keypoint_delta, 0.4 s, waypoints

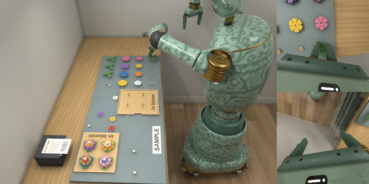R 343 710 1411, 1 100 0, -89 1 -46, 110. L 61 863 1296, -29 95 11, 35 0 94, 22. Base. Camera 924, -2 68 73, 100 2 0

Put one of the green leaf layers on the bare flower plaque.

R500500499499499501499500501 L424476365520507483532508489
